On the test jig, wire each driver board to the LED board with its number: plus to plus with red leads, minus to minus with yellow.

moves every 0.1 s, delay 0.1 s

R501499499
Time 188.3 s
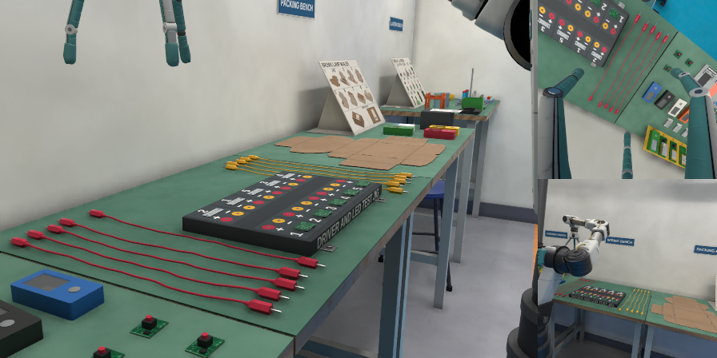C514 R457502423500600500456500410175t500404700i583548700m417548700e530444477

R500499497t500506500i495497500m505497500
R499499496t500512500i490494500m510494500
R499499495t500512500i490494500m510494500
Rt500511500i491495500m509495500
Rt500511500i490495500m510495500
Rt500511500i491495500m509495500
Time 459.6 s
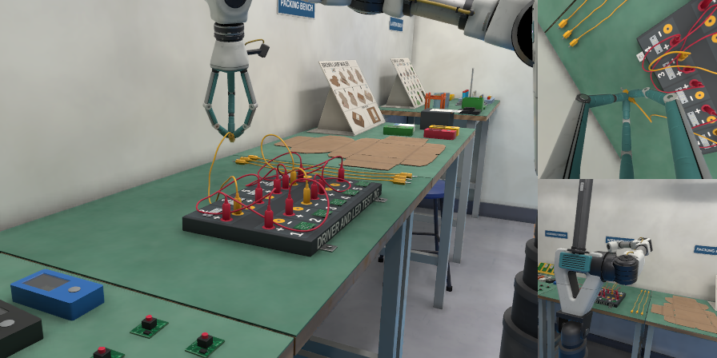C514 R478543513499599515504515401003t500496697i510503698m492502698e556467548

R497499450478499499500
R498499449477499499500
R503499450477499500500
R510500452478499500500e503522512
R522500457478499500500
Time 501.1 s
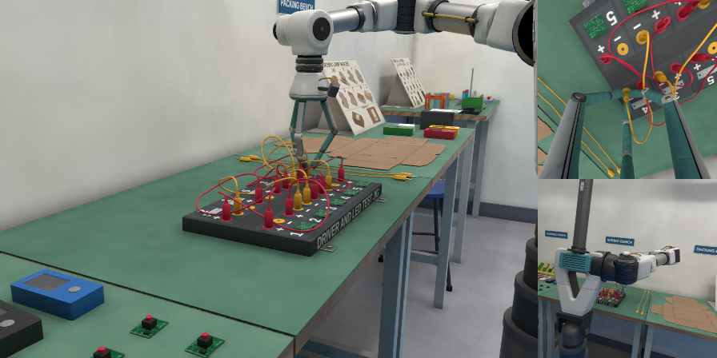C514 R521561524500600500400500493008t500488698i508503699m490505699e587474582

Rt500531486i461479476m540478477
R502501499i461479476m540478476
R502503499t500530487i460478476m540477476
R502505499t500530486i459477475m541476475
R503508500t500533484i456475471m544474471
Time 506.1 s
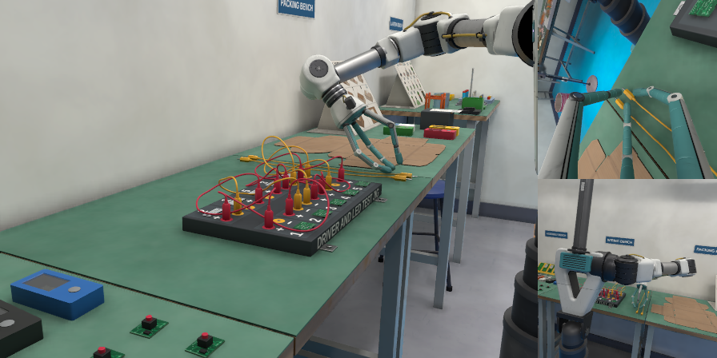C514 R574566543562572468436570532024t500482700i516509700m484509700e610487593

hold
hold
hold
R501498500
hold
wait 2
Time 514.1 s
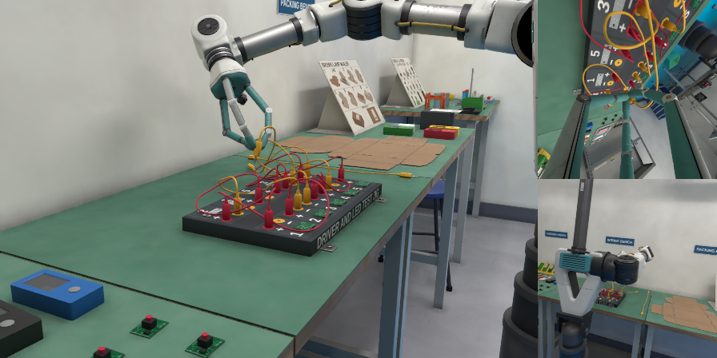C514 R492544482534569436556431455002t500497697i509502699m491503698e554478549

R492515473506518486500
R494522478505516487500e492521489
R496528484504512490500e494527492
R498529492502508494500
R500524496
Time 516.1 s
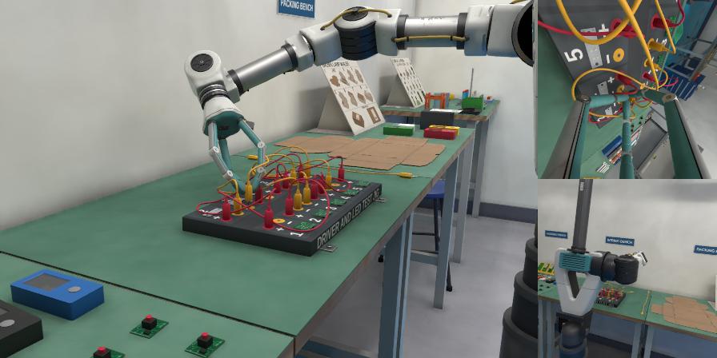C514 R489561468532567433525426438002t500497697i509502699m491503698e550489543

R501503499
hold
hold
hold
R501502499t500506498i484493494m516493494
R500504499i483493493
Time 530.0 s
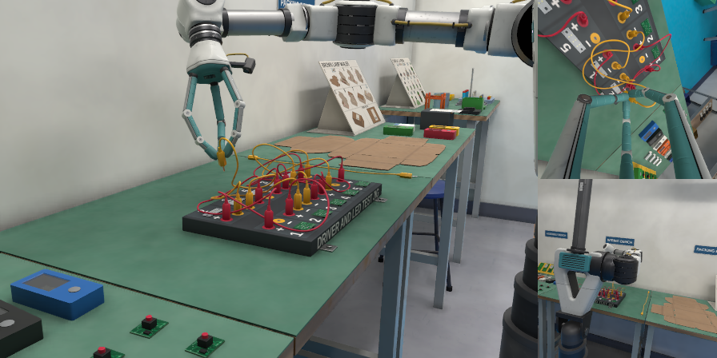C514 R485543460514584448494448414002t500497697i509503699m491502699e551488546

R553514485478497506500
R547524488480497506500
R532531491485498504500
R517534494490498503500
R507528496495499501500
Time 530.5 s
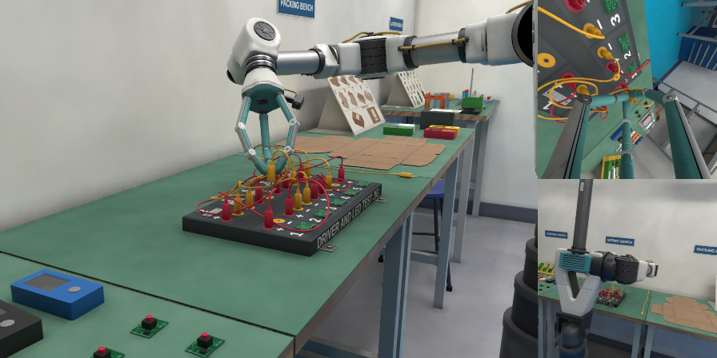C514 R502551454509569428502428431002t500497697i509503699m491502699e565508563

R503521498
R501511499
hold
hold
hold
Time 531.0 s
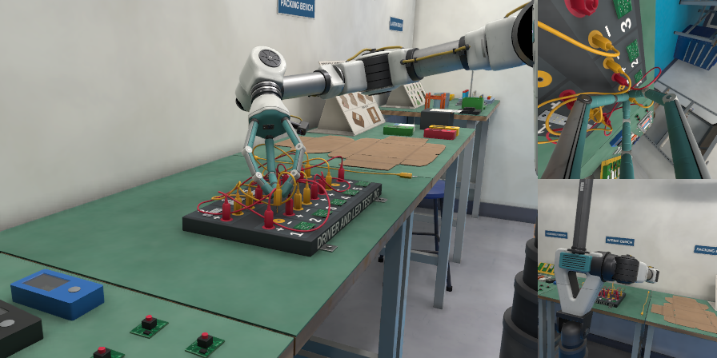C514 R503558454509567426503426433002t500497697i509503699m491502699e566512563

R501500495
R501501491501500499500
R502502489
R501502491
R501503495
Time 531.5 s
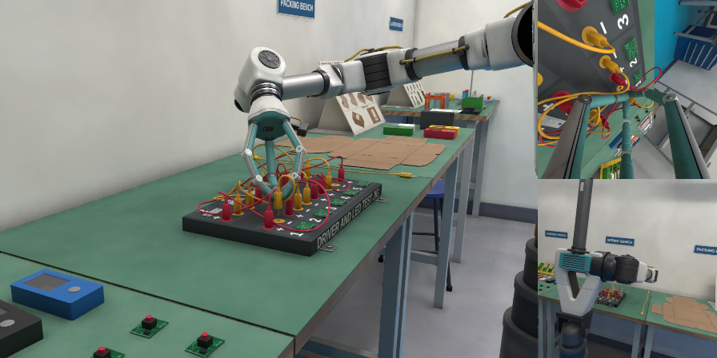C514 R503559451510568427502426432002t500497697i509503699m491502699e565512561

R501503497
R501504498
R501504499
R501505499
R500505499
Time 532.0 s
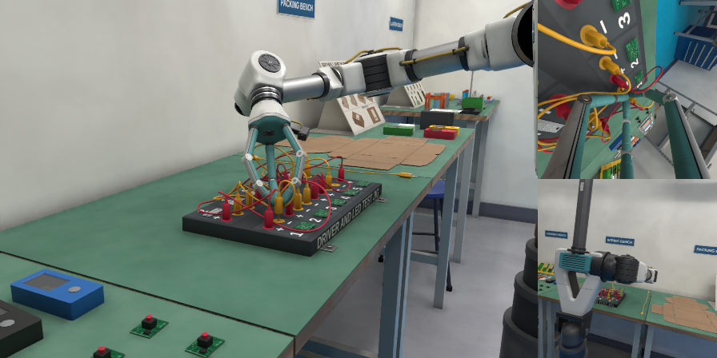C514 R503561451510568427502426432002t500497697i509503699m491502699e565513561

hold
hold
R501501499
hold
hold
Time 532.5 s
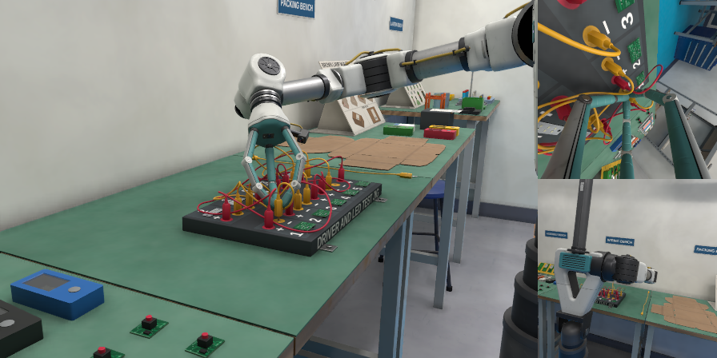C514 R503562451510567427502426432001t500498697i509503699m492503699e565514561

hold
R500502499t500507497i484493494m517492493
R500504499t500508497i483492493m518491492
R500505499
R501504499
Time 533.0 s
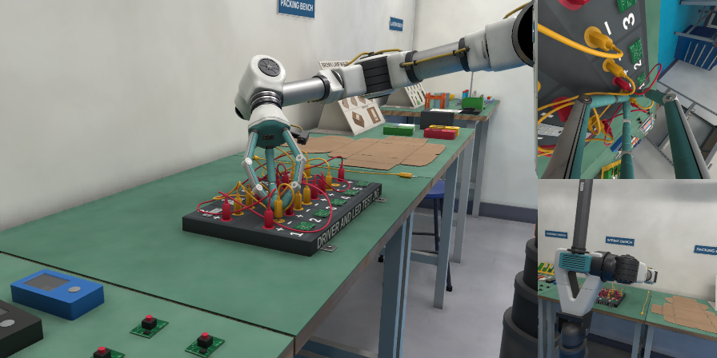C514 R503563451510567427502426432001t500499697i509503699m492503699e565514561

R501503499
Rm519491492
hold
hold
hold
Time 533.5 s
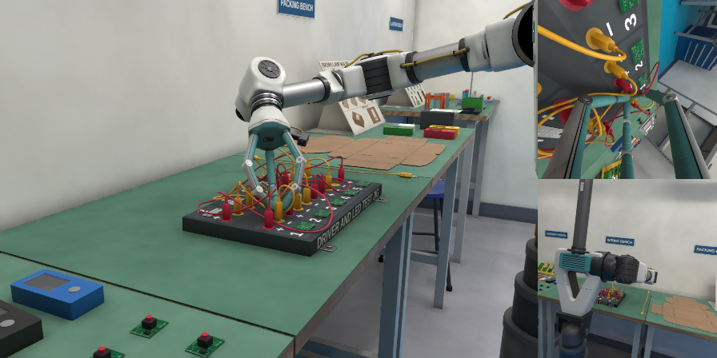C514 R503564451510567427502426433000t500499697i509503699m492504699e565515561

hold
R500500498m518491492
R500498497t500501499i489495495m512494495
R500497497t500491502i498501499m501501499
R501496497501500500500t500486503i504505501m495505500
R501496496506500500500t500487503i505506501m494506501
R501495495511500501500t500493501i505506501m494506501
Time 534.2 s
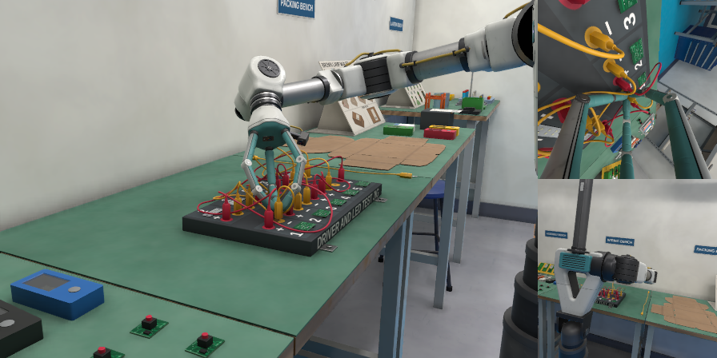C514 R503563451510568427502427432012t500488699i511505699m489506699e564513560

R501495493516500502500i503502500m497502500
R502495492519500503500i501500500m499500500
R502495492520500503500i499499500
R502495492520499503500
R502496492520500503500m501500500
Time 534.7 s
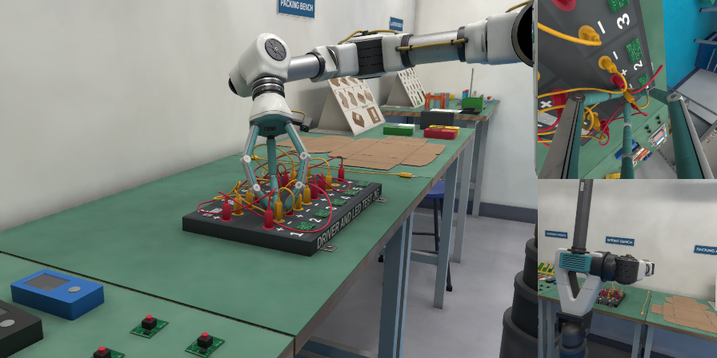C514 R504562449508584447504447416021t500484699i514508699m485508700e556496554

R501496492520500503500
R501496492521500504500
R501496492521500503500
R502496492520500503500
R502497493520500503500t500503500i498499500m502499500
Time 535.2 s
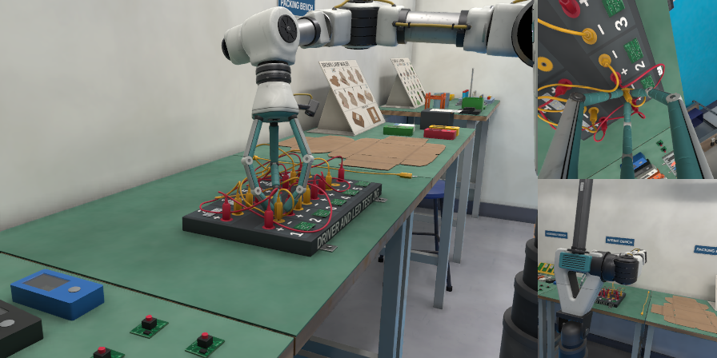C514 R504562448503598479506479402020t500484699i514508699m486508699e548480538

R502497493519500503500t500505500i496498500m504498500
R502498493517500503500t500505500i496498500m504498500
R502498494511500502500t500505500i496498500m504498500
R501499497t500501500i496498500m504498500
Ri500499500m501500500
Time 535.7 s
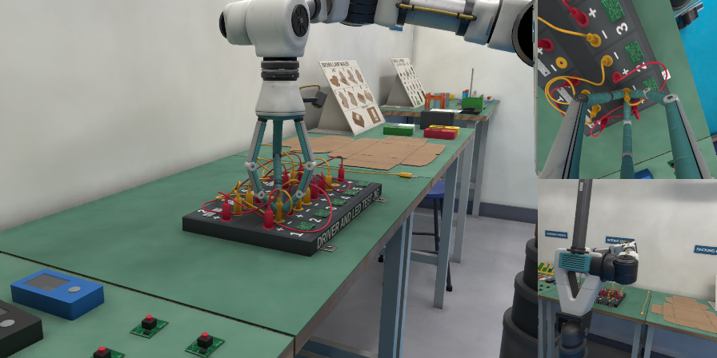C514 R504561447500600500506500400010t500489700i509506700m490506700e545471525

Rt500515494i483490492m518490492
R500499500t500529487i466481481m534480481
R500500500t500538480i455474470m546473470
R501501500t500537481m545474471
R501502500i456474471
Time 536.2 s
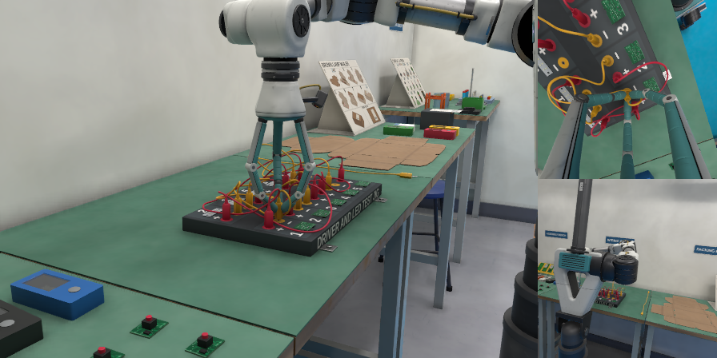C514 R504562448500600500506500400006t500492698i508505699m492506699e545472525

R501505501t500535483
R501507501
R501510502
R501512502
R501512502
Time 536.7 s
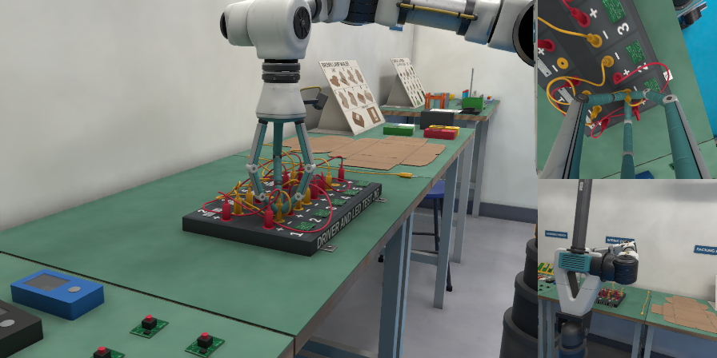C514 R504563448500600500506500400005t500493697i508506698m492506699e545473526

R501511502
hold
R501511502
hold
R501511501
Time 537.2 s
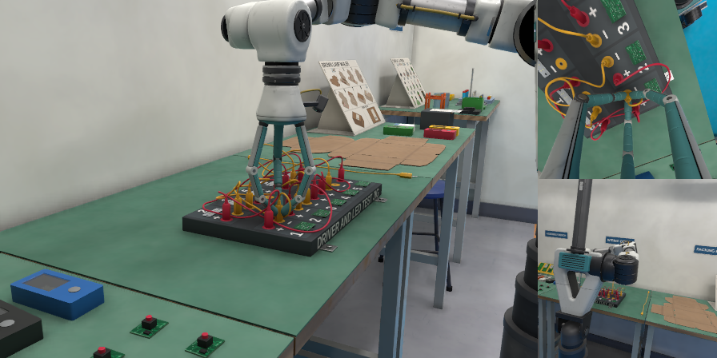C514 R504563448499600499506499400005t500493697i507506698m492506699e545473526

hold
R501510501t500532485i459475475m541475475
R501506500t500528487i464478479m536477479
R501501498t500525489i467480482m533479482
R500498498t500523491i470481485m530481484
R500496498t500522492i472483486m529482486
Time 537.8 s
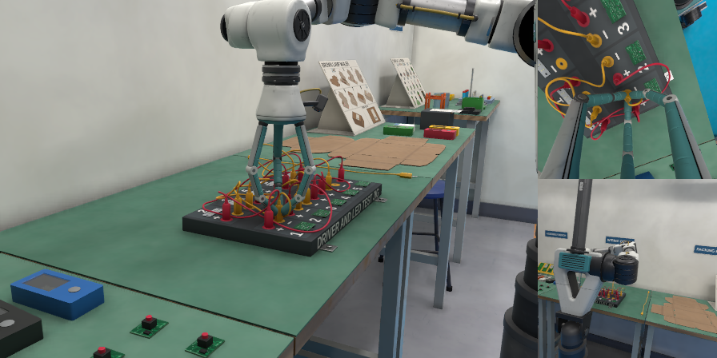C514 R504563448500600500506500400006t500492698i508505699m492506699e545473525

R501496498t500521492i473484487m527483487
R501496498t500521492i474484487m526484487
Rt500520492i474485487
Ri475485487m525485487
Ri475485488m525485488
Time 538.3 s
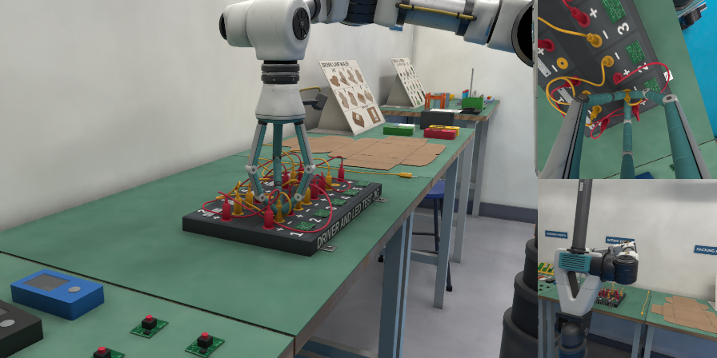C514 R504563448500600500506500400006t500491699i508505699m492506699e545472525

Rt500519492
Ri476486488m524485488
R501496499
R501495499
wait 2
R501497499t500517494i479487490m521487490
R501498499t500507497i490494495m510493495
R501497499t500495500i503501499m498501499
R501495499t500492501i507504500m493503500
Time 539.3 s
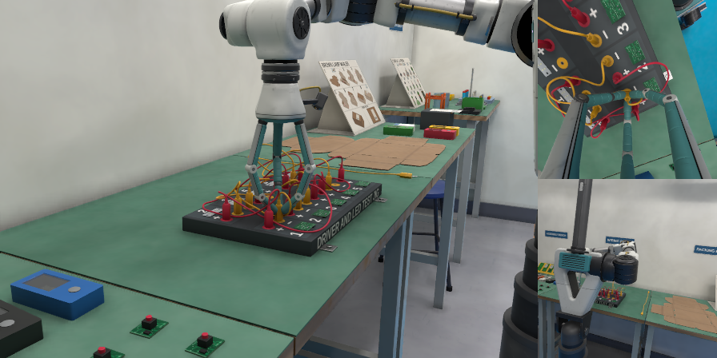C514 R504562448500600500506500400011t500488699i510505699m490506699e545472525

R501485499t500492501i508504501m493504500
R501476501500499500500i506504501
R500463509501497502500t500499500i502501500
R500456519502495503500m500500501
R500462535503492505500m501500500
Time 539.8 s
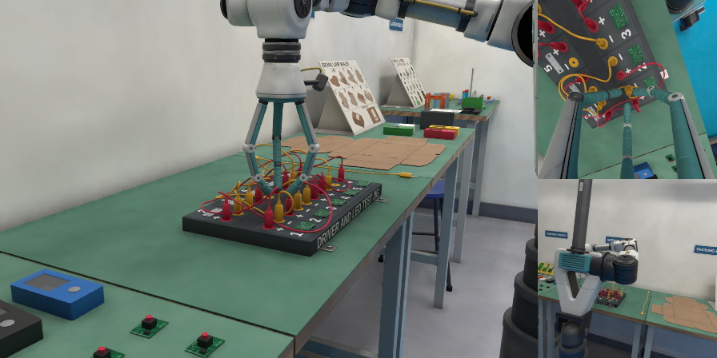C514 R503548452497600501510501401024t500482700i516509699m484509700e547465528

R499477550505490507500i499500500
R498492560506488508500
R498500562506487507500
R499504562506487507500
R499505562506488507500
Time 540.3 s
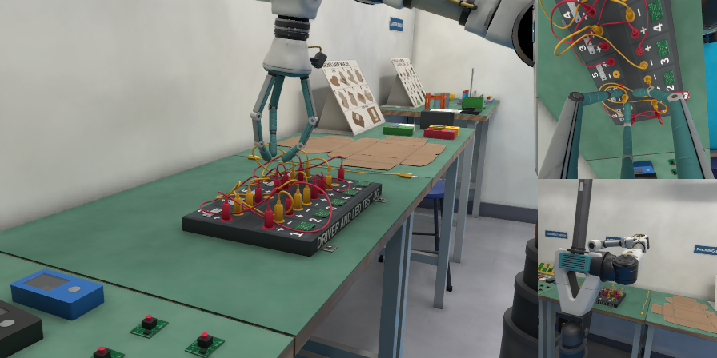C514 R502545477486599507526511404023t500482699i515509699m485509699e558460547

R498506562507488507500
R498506562508488507500e530499540
R498506562508488507500e532499538
R498505561508488507500
R498505561508489506500
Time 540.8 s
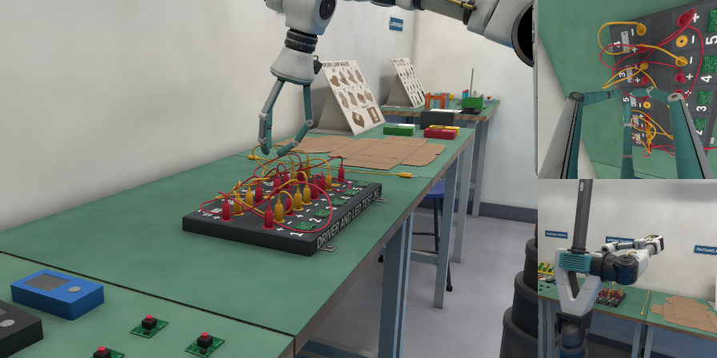C514 R501548506473595514542524412023t500482699i515509699m485509699e572459565

R498506562509489506500
R498506562509489506500
R498506562509488506500e537507530
R498506561509489506500
R498505562510489506500
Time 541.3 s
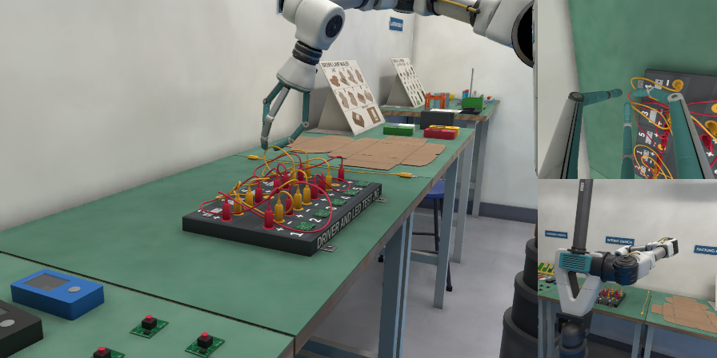C514 R499551538460589521554541427023t500482699i515509699m485509699e589462580

R498506562510489506500
R498506562510489506500e539510522
R498506562511490506500e538511520
R498505561511490506500e537513517
R498505561511490505500e536514517
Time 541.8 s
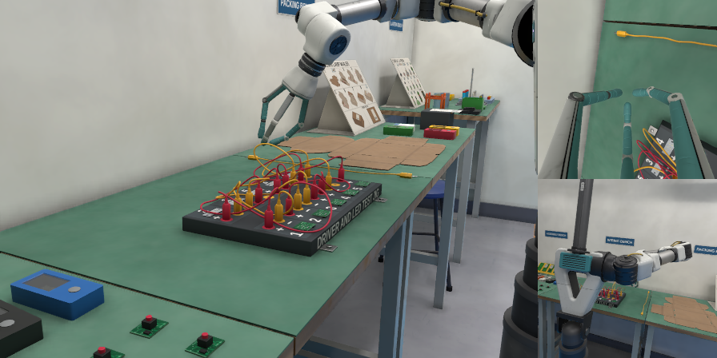C514 R497554564450582526560555442023t500482699i515509699m485509699e606467589

R498507562511490505500e534513514
R497508561512491505500
R496511559512491505500
R495516549510493504500
R494521538507495503500
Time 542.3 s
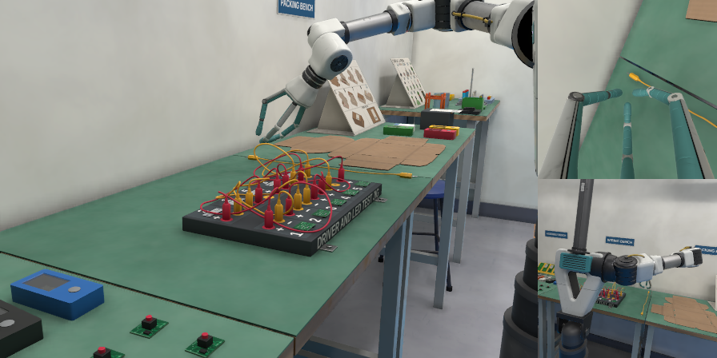C514 R495558592441574532563567462023t500482699i515509699m485509699e619473594

R494521522504497502500
R495518510
R497510502
R499504499501500500500
hold
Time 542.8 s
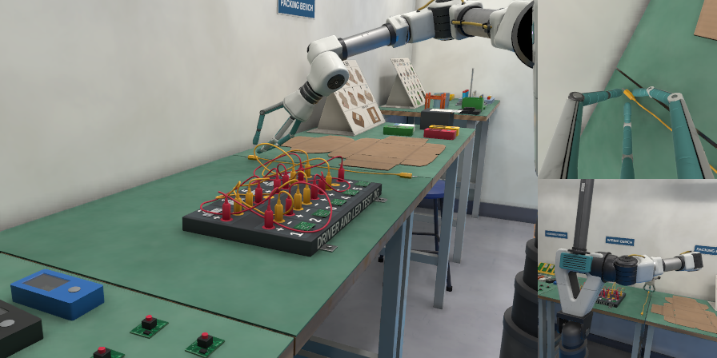C514 R493565598439572532563570466023t500482699i515509699m485509699e618477594

hold
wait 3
R500499498
R500500498
hold
hold
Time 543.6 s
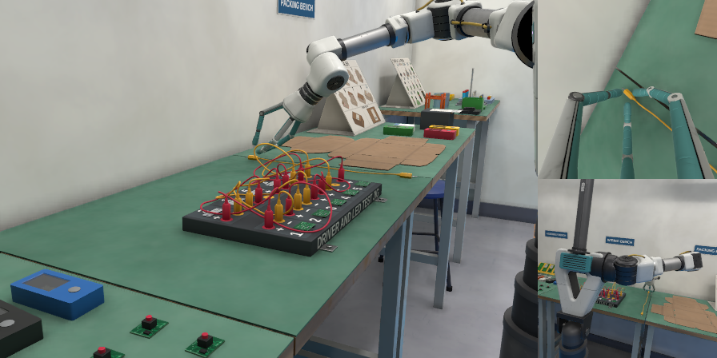C514 R493566598439572533563570466023t500482699i515509699m485509699e617477594

hold
R495503499e492500498
R490509500
R489513500500501500500
R493514500
R497511499
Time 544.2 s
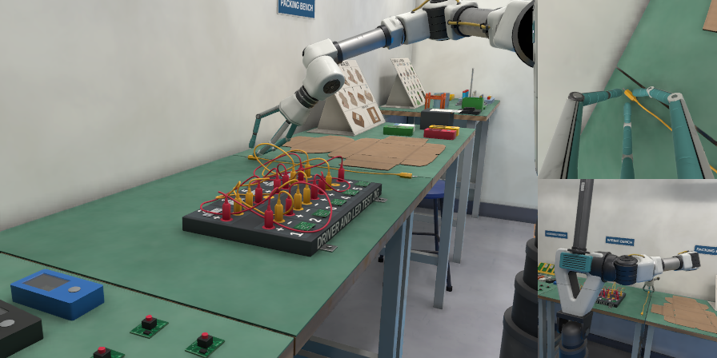C514 R490570598439572533563569466023t500482699i515509699m485509699e612478593

R500507499t500503500i499499500m502499500
R501504499t500505500i497498500m503498500
R501504499t500505500i497499501m503499501
Rt500505500i497500501m504500501
R500503499t500505500i496501501m504500501
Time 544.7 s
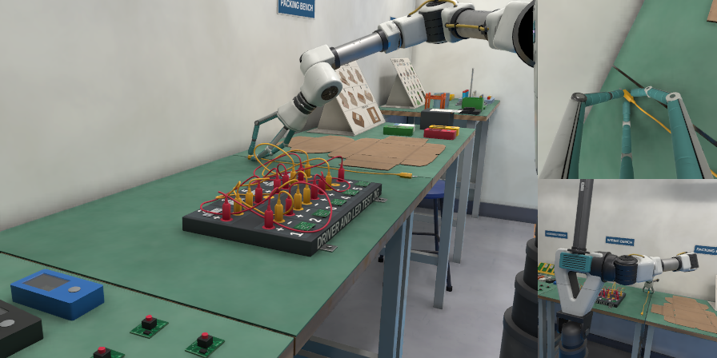C514 R490572598439572533563570466014t500487699i513504699m488504699e612479593

Rt500505500i500504501m499503501
R500501500t500503499i496501499m504501499
R500496500t500506497i491498497m509497497
R501490499t500507496i489497496m511496496
R501482499t500506497i490496496
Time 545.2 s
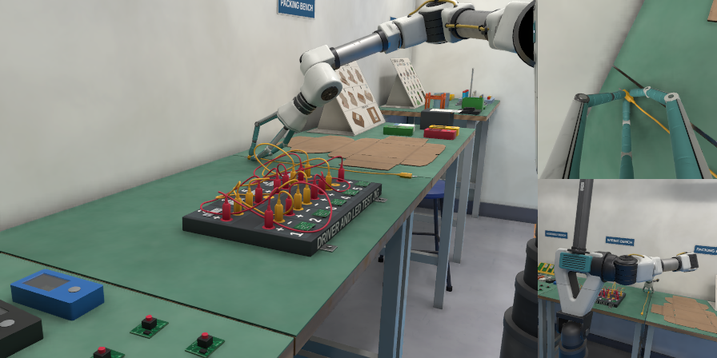C514 R490572598439572533563570466009t500491699i511504699m489504699e612479593

R501477498t500504499i491497497e505490500
R501479498t500503499i491497497m510497496
R500484499t500504499i489496497m511496496
Ri488496496m512496496
R500495499
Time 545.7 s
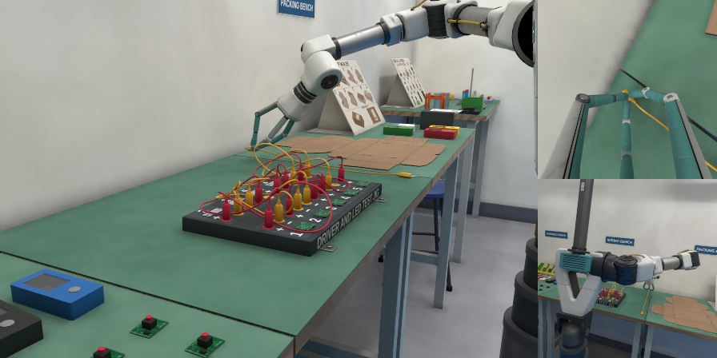C514 R490564598439572533563569466003t500496697i509503698m491502698e614476593

hold
hold
hold
R503487495503497498500
R505475492507494496500
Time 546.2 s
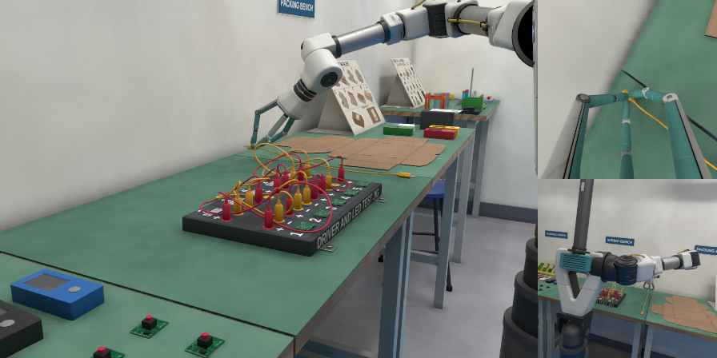C514 R490563598439572533564569467002t500496697i509503698m491503698e614475593

R508465488511490494500
R509464486514488492500
R512467482515487490500e503476495
R515470478515487489500
R518475473515486489500
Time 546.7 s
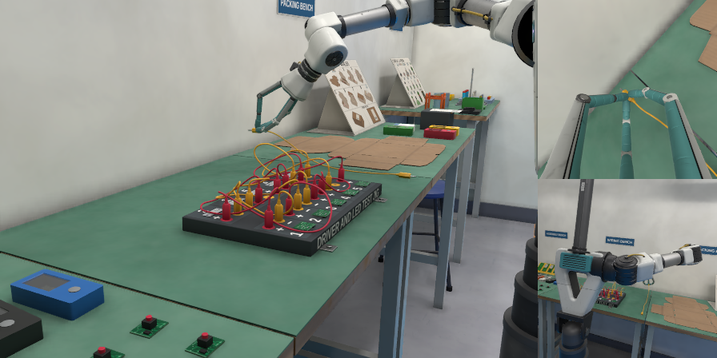C514 R494548592442572537576565493002t500496697i509503698m491502698e616466592

R520481471515486489500
R522488470515486489500
R522492469515487489500
R523495467515487489500e496494497
R523497467514486489500e495497497
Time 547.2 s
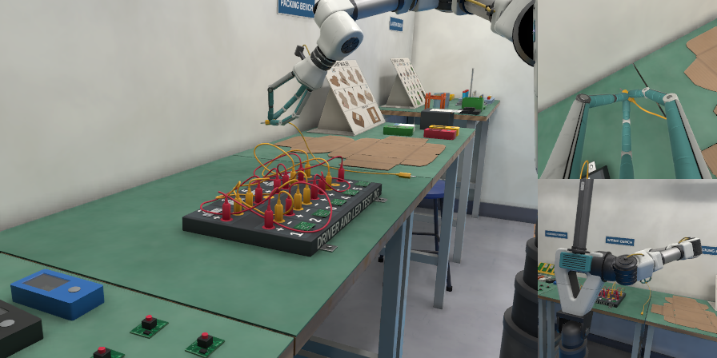C514 R504543579446573542584549524002t500496697i509503698m491502698e616459589

R523499467514486488500
R523498468514486488500
R523498467514487488500
R523498467514487488500
R523499467513487487500e483482487
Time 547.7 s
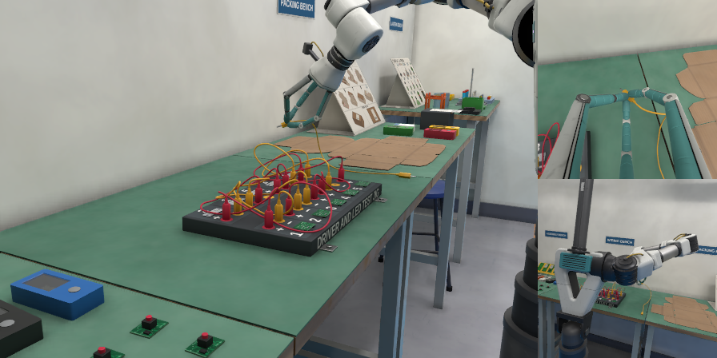C514 R514543565450573547583525550002t500496697i509503698m491502698e610454586

R523499467513486487500e481482484
R523499467513486487500i488497495e480482483
R524499467513486487500e478482480
R524499467513487487500
R523499467513487487500m513496495
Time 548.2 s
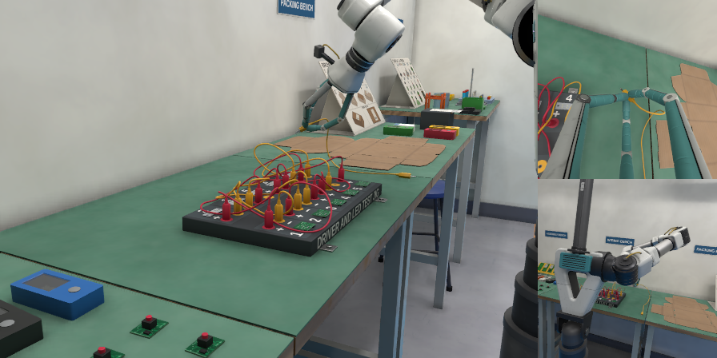C514 R526543549454573551570494571002t500496697i509503698m491502698e600444577

R523499467512487486500
R523499467512486486500
R523499467512486486500
R524499467512487486500e472486468
R523499467512487486500e472486465
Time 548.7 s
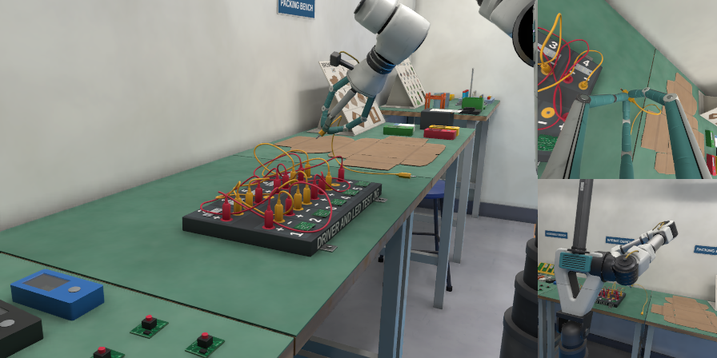C514 R535543537458572555552469580002t500496697i509503698m491502698e587438564

R523499467512487485500m513497495e472488463
R523499467511487485500
R522499467511487485500
R521500466511487485500
R517500464511487485500
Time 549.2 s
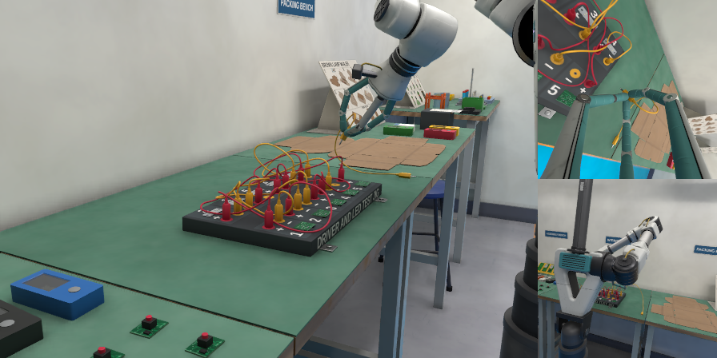C514 R545543522463571560525446580002t500496697i509503698m491503698e573434546

R510499462511487485500i487497495
R502499462511487484500
R490500465510487484500
R480503470510487484500e483507470
R475511475510487485500
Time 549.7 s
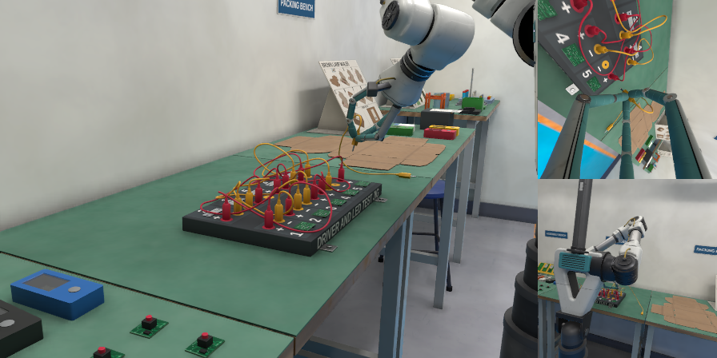C514 R544543507467569564494431572002t500496697i509503698m491503698e562435528

R477520480509488485500
R484529486507490488500
R491532493504493492500
R497527497502496496500
R500519498
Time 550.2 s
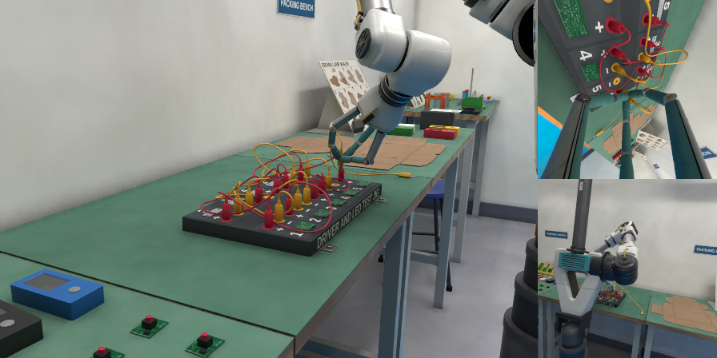C514 R538555502470568567472427562002t500496697i509503698m491503698e553445518

R501510499
hold
hold
hold
R498500502
R496501505
